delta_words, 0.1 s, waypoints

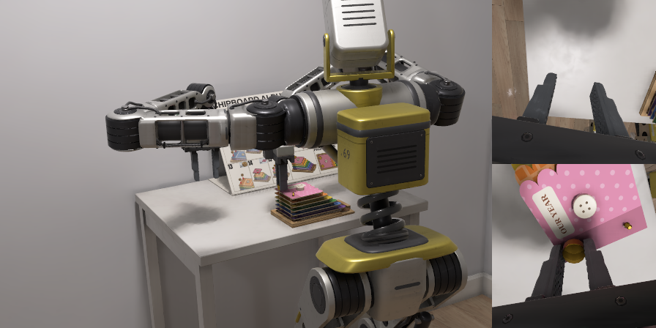R 66 560 1677, 0 100 0, 20 0 -98, 24. L -132 509 1631, 0 100 0, 95 0 31, 40. Base. Camera 653, -2 29 96, 100 5 0

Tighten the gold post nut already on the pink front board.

R left 1 cw 26 close 24 L right 0 tipaway 0 B501500500
